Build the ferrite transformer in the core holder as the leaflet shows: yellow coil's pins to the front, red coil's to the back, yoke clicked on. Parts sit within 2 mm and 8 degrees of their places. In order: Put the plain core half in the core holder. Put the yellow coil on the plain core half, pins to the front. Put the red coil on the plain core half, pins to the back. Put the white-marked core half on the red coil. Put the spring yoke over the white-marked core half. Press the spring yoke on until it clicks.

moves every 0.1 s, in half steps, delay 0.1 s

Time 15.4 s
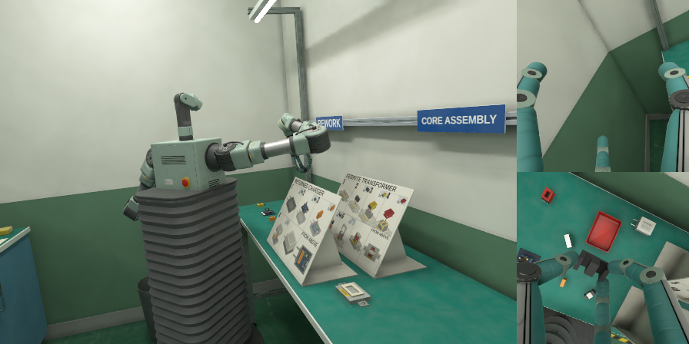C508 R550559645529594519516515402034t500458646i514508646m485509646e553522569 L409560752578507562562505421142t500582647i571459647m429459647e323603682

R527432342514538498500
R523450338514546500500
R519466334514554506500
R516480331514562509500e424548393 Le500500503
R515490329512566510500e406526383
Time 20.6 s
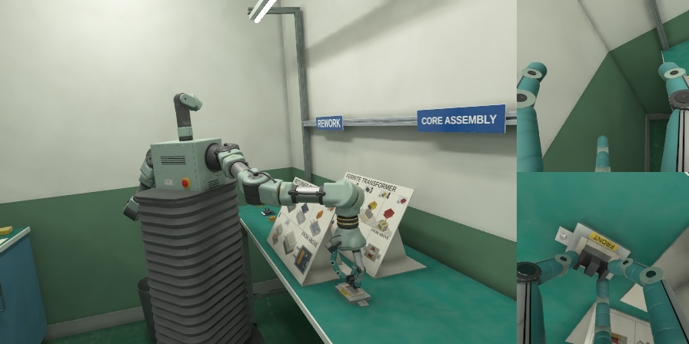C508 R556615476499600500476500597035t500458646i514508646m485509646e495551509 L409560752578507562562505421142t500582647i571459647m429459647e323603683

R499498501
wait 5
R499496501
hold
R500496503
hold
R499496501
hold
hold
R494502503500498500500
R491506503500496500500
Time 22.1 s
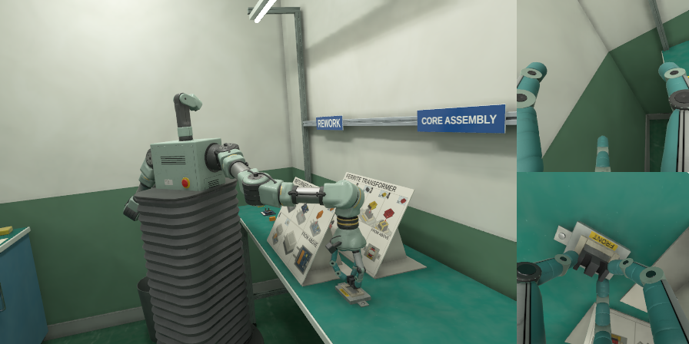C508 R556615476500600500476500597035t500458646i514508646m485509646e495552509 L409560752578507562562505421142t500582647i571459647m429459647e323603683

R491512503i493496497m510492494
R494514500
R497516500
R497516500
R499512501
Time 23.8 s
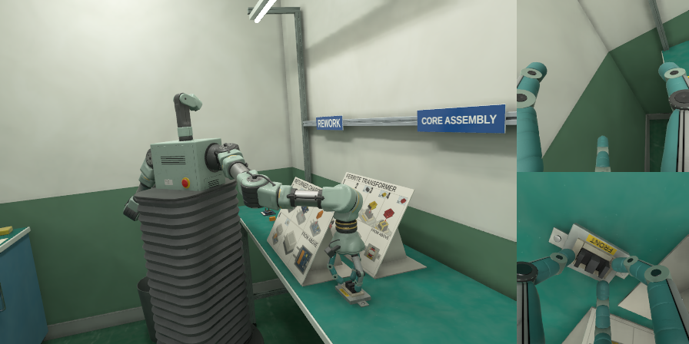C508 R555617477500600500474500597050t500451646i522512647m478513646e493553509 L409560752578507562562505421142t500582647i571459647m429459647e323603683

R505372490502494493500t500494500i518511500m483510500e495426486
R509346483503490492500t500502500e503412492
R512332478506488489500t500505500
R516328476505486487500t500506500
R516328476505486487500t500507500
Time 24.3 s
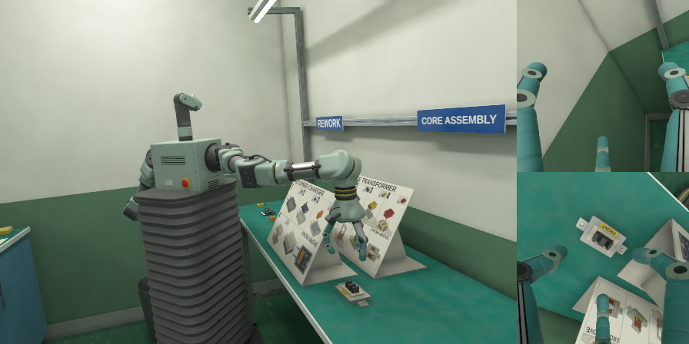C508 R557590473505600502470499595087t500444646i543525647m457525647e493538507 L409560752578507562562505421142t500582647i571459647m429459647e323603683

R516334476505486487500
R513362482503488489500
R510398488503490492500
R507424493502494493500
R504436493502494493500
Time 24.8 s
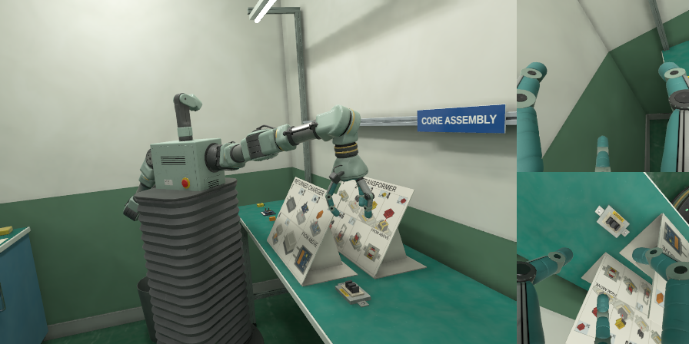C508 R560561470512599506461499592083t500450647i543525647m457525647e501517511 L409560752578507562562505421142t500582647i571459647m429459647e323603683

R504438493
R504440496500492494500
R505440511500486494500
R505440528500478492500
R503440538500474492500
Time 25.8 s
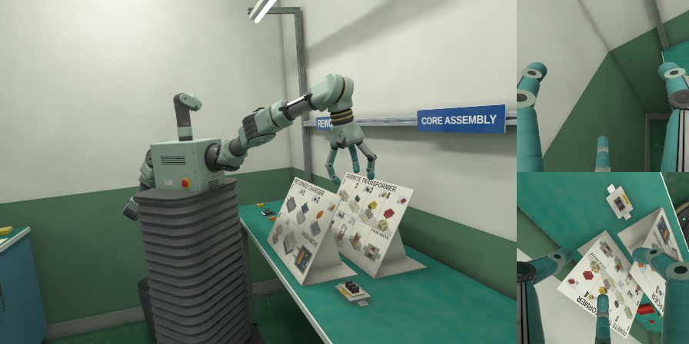C508 R563541480519598510437505578083t500450647i543525647m457525647e500504514 L409560752578507562562505421142t500582647i571459647m429459647e323603683

R500500613495446489500e436532470
R502504639492436486500e447538473
R501508661491428484500e457540478
R502510671488422484500e474542484
R501510675486422483500e495542489
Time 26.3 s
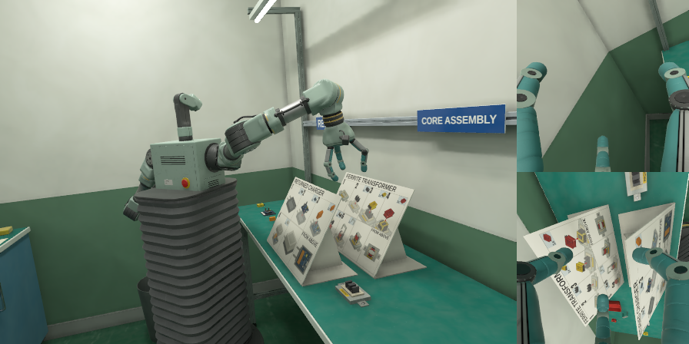C508 R564542506523596513412515546083t500450647i543525647m457525647e487510508 L409560752578507562562505421142t500582647i571459647m429459647e323603683

R504510676488420481500e513540493
R504510676488422481500e530536499
R502510674486420480500e542534504
R502510674486422480500e556530510
R502510674485422478500e569522517
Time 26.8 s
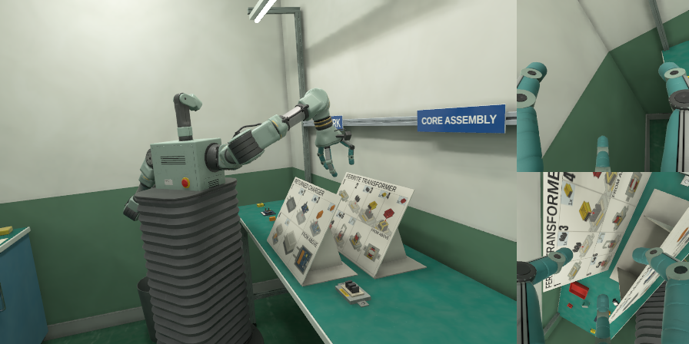C508 R565544541528595517405530492083t500450647i543525647m457525647e489517507 L409560752578507562562505421142t500582647i571459647m429459647e323603683

R502510674484424480500e579510525
R501510667482426478500e580502529
R499508622488444484500
R497504569
R496500525
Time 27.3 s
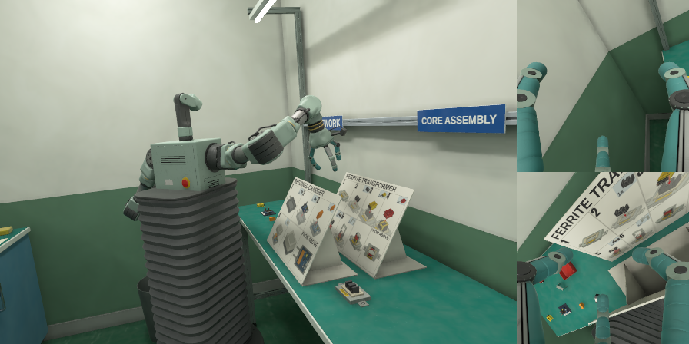C508 R566546573532593520425537445083t500450647i543525647m457525647e503519512 L409560752578507562562505421142t500582647i571459647m429459647e323603683

hold
hold
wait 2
R499498499
hold
R499498496
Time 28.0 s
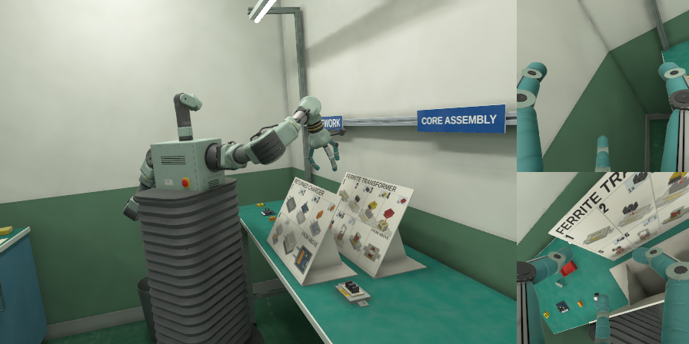C508 R565547575531592522427538443083t500450647i543525647m457525647e505520513 L409560752578507562562505421142t500582647i571459647m429459647e323603683

hold
hold
hold
R499502554495476491500
R500506608488452484500
R501510656481434477500
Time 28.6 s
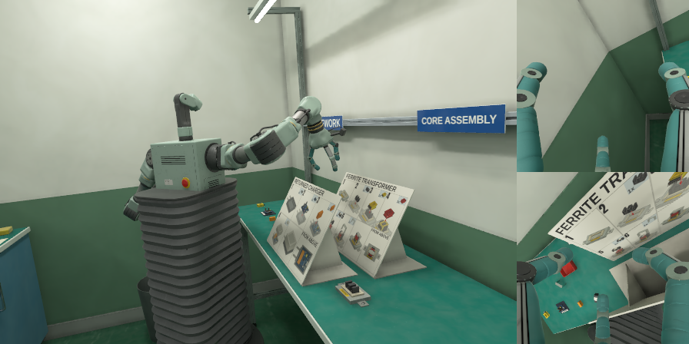C508 R566547578532592522431539439083t500450647i543525647m457525647e509519515 L409560752578507562562505421142t500582647i571459647m429459647e323603683

R504510670479428475500e622498583
R502512674478426474500e630508600
R501510673480426473500e633522617
R500510671478426471500e635544637
R501510670478426471500
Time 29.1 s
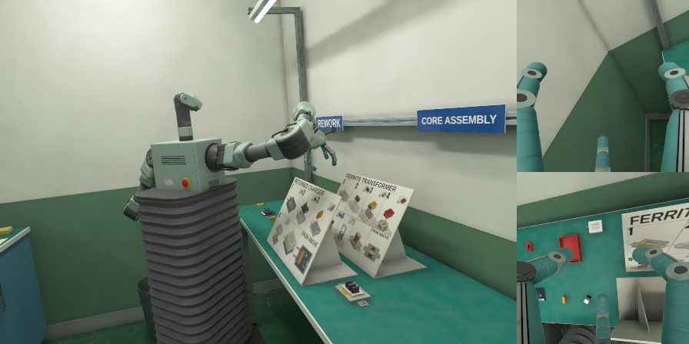C508 R567549609536590525472536411083t500450647i543525647m457525647e529519530 L409560752578507562562505421142t500582647i571459647m429459647e323603683

R501514670477428472500e628604690 Le500498500
R501514670477430472500e604592697
R499510674477430470500e576548685
R498506675475430468500e551504667 Le500498500
R498506673474430467500e534480652 Le498500504
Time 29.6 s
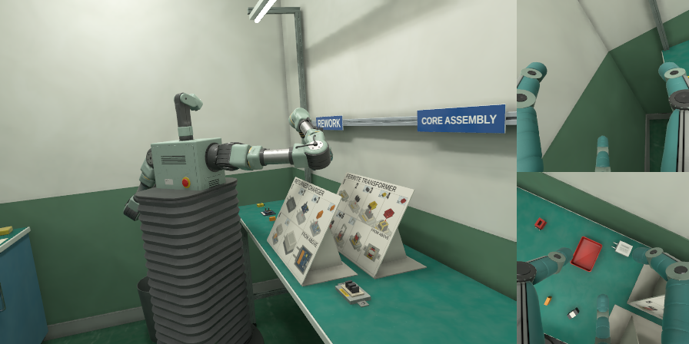C508 R568552643539587529525521405083t500450647i543525647m457525647e553535565 L409560752578507562562505421142t500582647i571459647m429459647e323603682

R500506671473430465500e522468645 Le500500506
R501508670473430465500e512464638
R498512670473430465500e502464639
R484522664473430468500e493468636
R462536655474432472500e487476628
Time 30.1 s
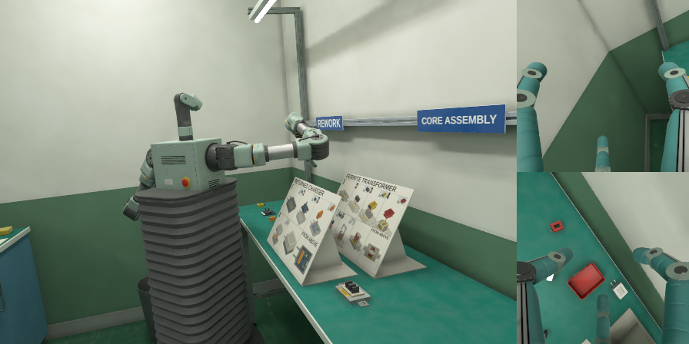C508 R568554679543584533569493428083t500450647i543525647m457525647e558530595 L409560752578507562562505421142t500582647i571459647m429459647e323603682

R434554634475436480500
R406568611479440487500
R386580589483446494500
R375586574487450498500
R369590566490454501500
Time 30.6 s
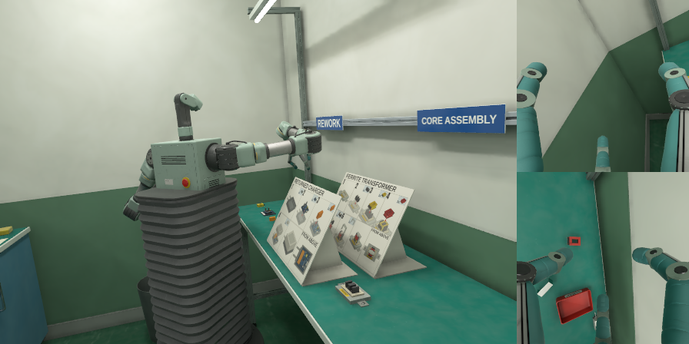C508 R554565706540584537590472467083t500450647i543525647m457525647e554528619 L409560752578507562562505421142t500582647i571459647m429459647e323603682

R370590563490454501500
R368590561490454501500
R370588563493454501500
R370588563493454501500e454560582
R370588563494454500500e450566578
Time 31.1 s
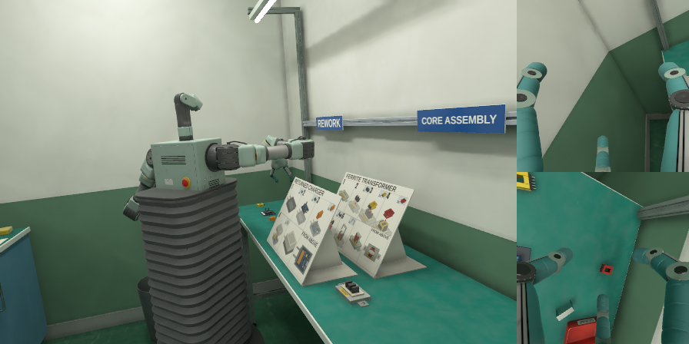C508 R528584720527587541596470500083t500450647i543525647m457525647e548537635 L409560752578507562562505421142t500582647i571459647m429459647e323603682

R368588561497454500500
R372586560499454499500
R385578553499458499500
R404566544500464500500
R436542528
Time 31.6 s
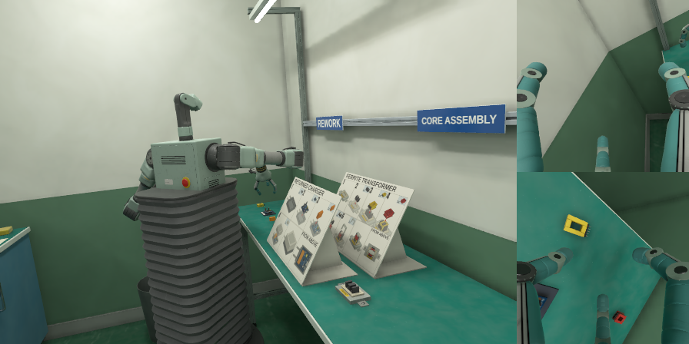C508 R501602733514588545590470531083t500450647i543525647m457525647e537549651 L409560752578507562562505421142t500582647i571459647m429459647e323603682

R467520512501488501500
hold
hold
hold
hold
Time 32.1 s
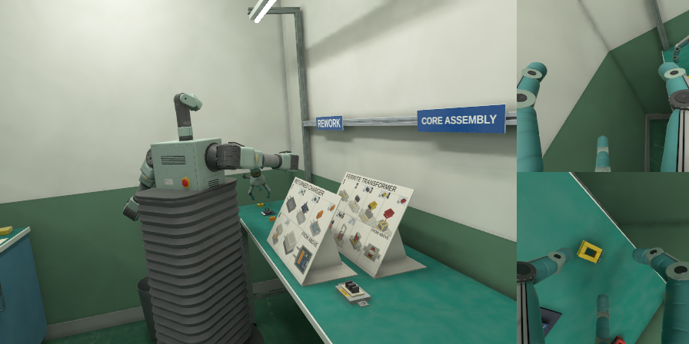C508 R493608736509588546587470540083t500450647i543525647m457525647e532553655 L409560752578507562562505421142t500582647i571459647m429459647e323603682

hold
hold
R502496496
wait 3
Rt500505500i491495500m509495500
Ri487493500m512493500
Ri488493500m512493500
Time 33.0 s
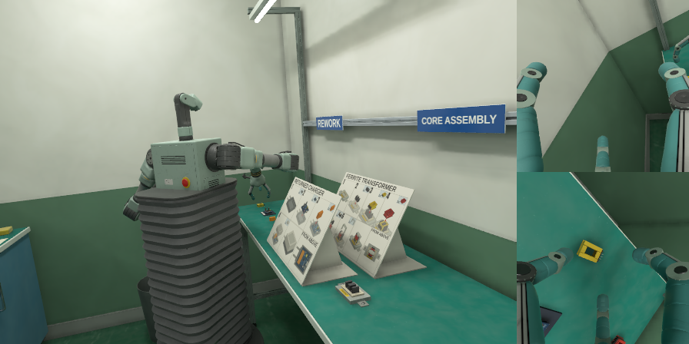C508 R493608736509588546587471540081t500451647i542524647m458524647e533553654 L409560752578507562562505421142t500582647i571459647m429459647e323603682

Ri488493500m511493500
Rm509495500
Rm506497500
hold
hold
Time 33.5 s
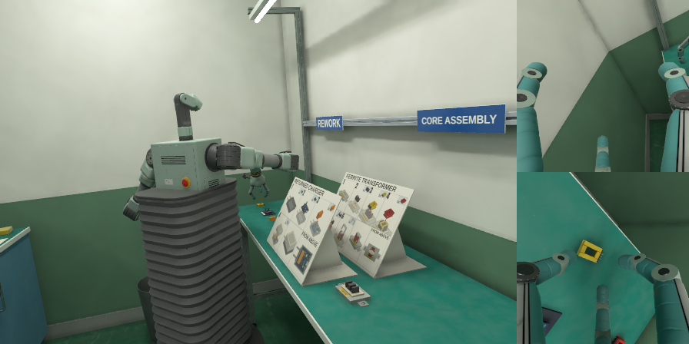C508 R493608736509588546587471540054t500455647i526515647m474515647e533553654 L409560752578507562562505421142t500582647i571459647m429459647e323603682

hold
R503512509479500504500
R507528519457502507500
R505538526445502511500
R504542524445502511500
R502540523447502511500
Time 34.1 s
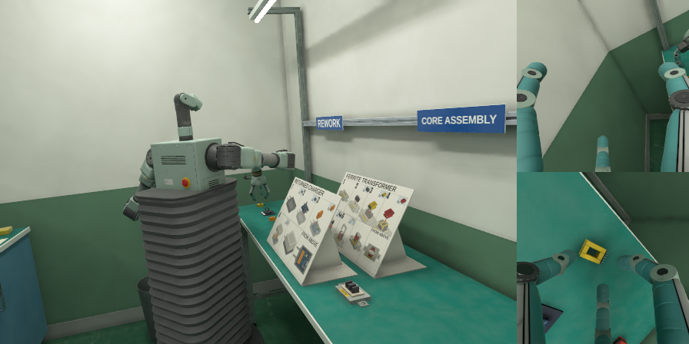C508 R494612738506595530588480543052t500455647i525515647m475514647e527550661 L409560752578507562562505421142t500582647i571459647m429459647e323603682

R504542518454502510500
R503546511469502508500
R501546504482502504500
R501534499
R502518496497500500500
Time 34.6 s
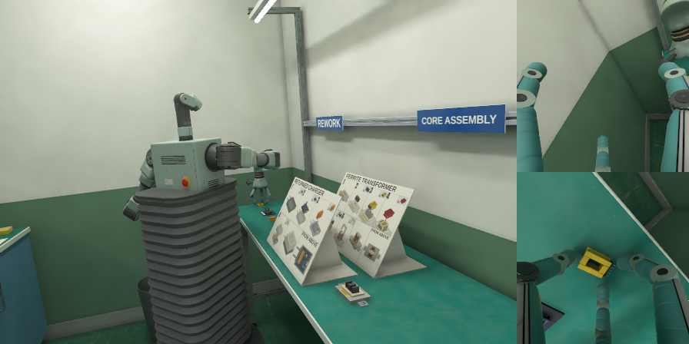C508 R494622742500600501589499545052t500455647i525515647m475514647e510550673 L409560752578507562562505421142t500582647i571459647m429459647e323603682

hold
R500500497
Ri499500500
Ri498499499
Rt500502500i498499500m501499500
Rt500505500i496498500m504497500
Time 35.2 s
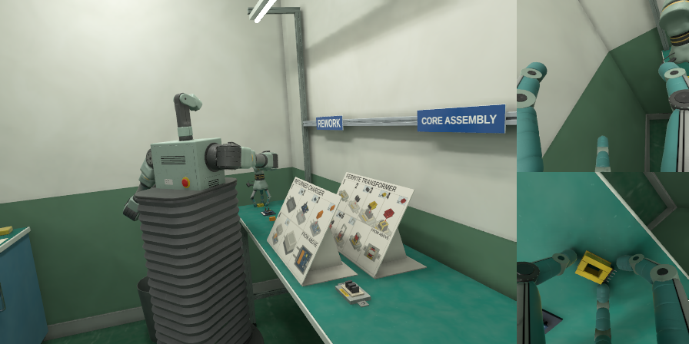C508 R494624742500600500589500545052t500455647i525514647m475514647e508552674 L409560752578507562562505421142t500582647i571459647m429459647e323603682

Ri496498500
Rt500505500i496498500m505497500
Rt500505500i495497500m505497500
Rt500505500i496498500m505497500
Rt500505500i496497500m506497500
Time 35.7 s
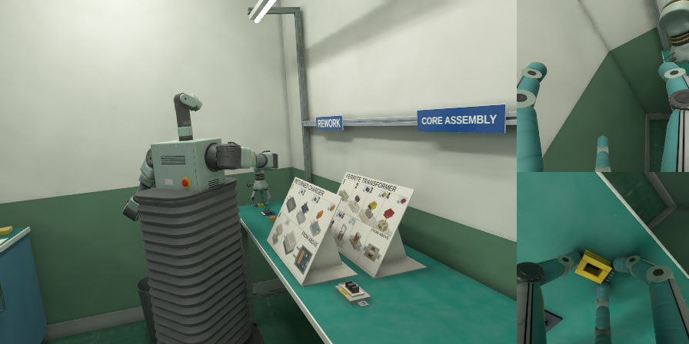C508 R495624742501600500589500545042t500461647i520512647m478513647e508552674 L409560752578507562562505421142t500582647i571459647m429459647e323603682

Rt500501500i495497500m506497499
Rt500502499i497498498m505497497
Rt500506498i493496496m510495495
Rt500510498i489494494m513493494
Rt500509498
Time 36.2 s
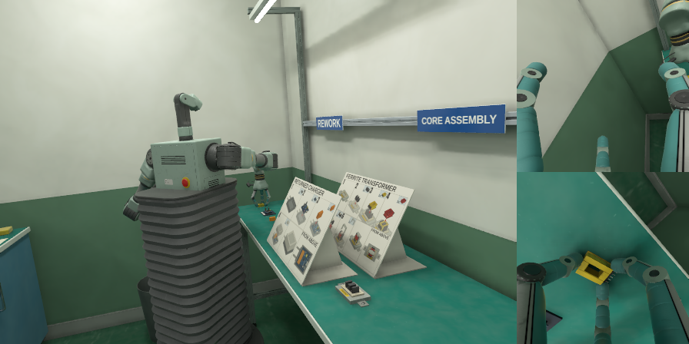C508 R495624742501600500589500545037t500464646i518510646m480511647e508552674 L409560752578507562562505421142t500582647i571459647m429459647e323603682

R499498496
hold
hold
R500484497
R500468494
R509436486503502500500e529472492
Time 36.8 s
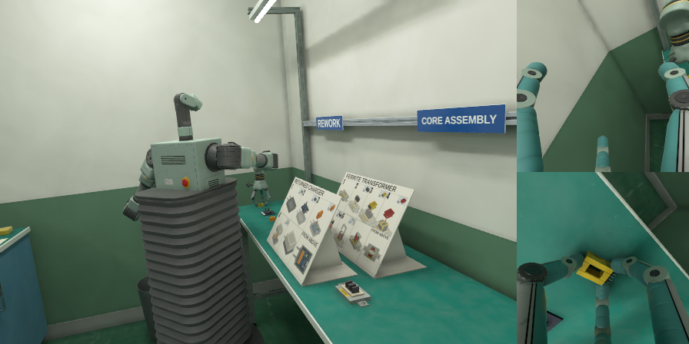C508 R494623742500600500589500546035t500465646i518510646m480510646e508552674 L409560752578507562562505421142t500582647i571459647m429459647e323603682

R516412471503504497500
R537400443507508493500
R553402417512514489500
R569406393516518488500m512496496
R577406380517520486500e618452391
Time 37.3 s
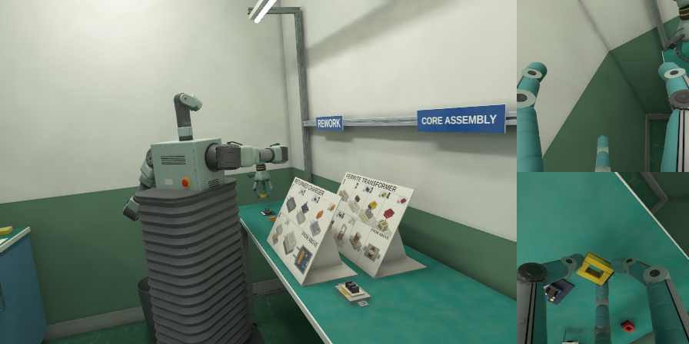C508 R500607733505600504591494541035t500465646i518510646m481510646e521543667 L409560752578507562562505421142t500582647i571459647m429459647e323603682

R580406375517520486500
R580406375517520486500
R581408373517520486500
R581408373517520486500
R581408373519520488500
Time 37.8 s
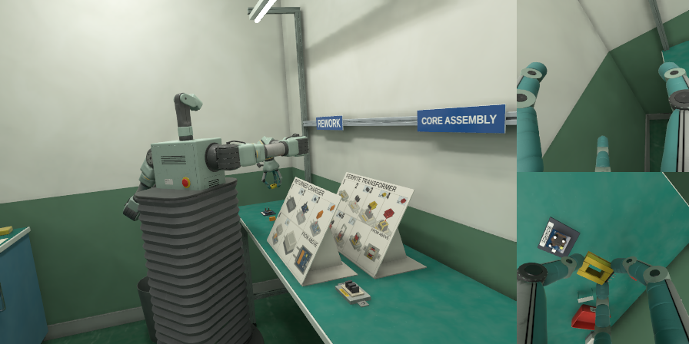C508 R517588709516597516594480526035t500465646i518510646m481511647e544532643 L409560752578507562562505421142t500582647i571459647m429459647e323603682

R581408373519520488500
R580408372520520489500
R579410371520520489500e533472345
R576418365517524492500
R570430356513528496500
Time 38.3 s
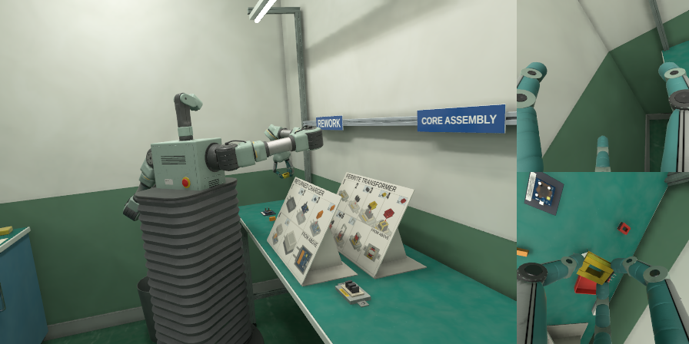C508 R534570684526593527595470509035t500465646i518510646m481511647e555523612 L409560752578507562562505421142t500582647i571459647m429459647e323603682

R562446347508534500500
R552462340506538506500m512497495
R544476337503542509500
R538484334500544511500
R537488333497546511500
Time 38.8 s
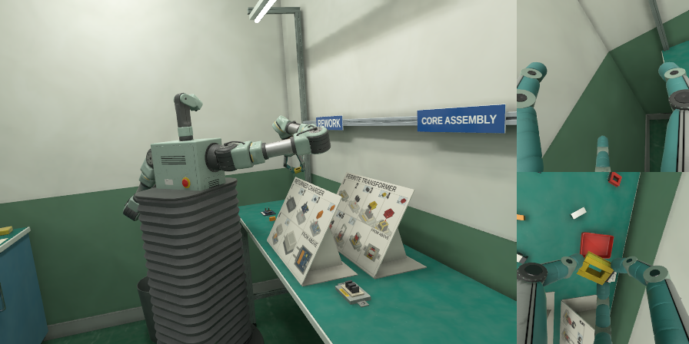C508 R546561653531592526595472484035t500466646i518510646m481511647e556523579 L409560752578507562562505421142t500582647i571459647m429459647e323603682

R537490333495548510500
R534490333495548510500
R534490333497548508500
R534490333497548508500
R534492333497548506500e421534385
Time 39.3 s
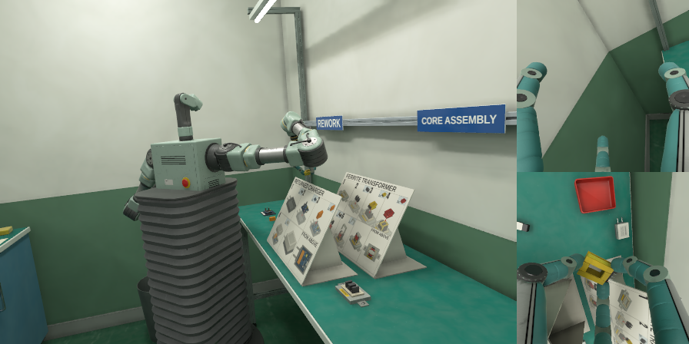C508 R554559619531594514586478455035t500466646i518510647m481511647e546530549 L409560752578507562562505421142t500582647i571459647m429459647e323603683

R536492331497548506500i487495494e407508384
R536492334496548504500e394482388 Le500498497
R528490372496536501500e415474418
R513490424497522500500e449478455
hold
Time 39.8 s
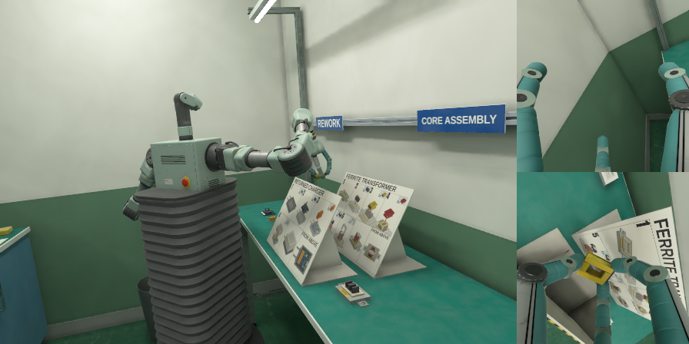C508 R561558587530595503569480431035t500466646i518510646m481511647e527533526 L409560752578507562562505421142t500582647i571459647m429459647e323603682

hold
hold
R499498499499500499500
hold
R502496479499506499500
